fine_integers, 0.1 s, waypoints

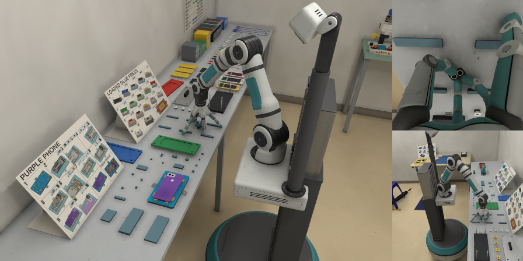R 440 -279 1, 0 0 -100, 58 -82 0, 17, tips 0 -17 133, 106 -34 135, 9 13 133, -9 13 133, -105 -34 135. Base. Camera 33 1184 1033, 23 -79 -57, -96 -29 1
44027,-27887,74,-29930,-9516,63,1667,0,-1702,13339,10628,-3443,13467,865,1331,13319,-892,1342,13315,-10480,-3413,13538,0,0,0

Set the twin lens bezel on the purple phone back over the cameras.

44055,-27160,1804,-29909,-9649,65,218,0,-1354,13174,10291,-3316,13729,826,1154,13126,-885,1166,13134,-10270,-3361,13703,-1,-61,-1
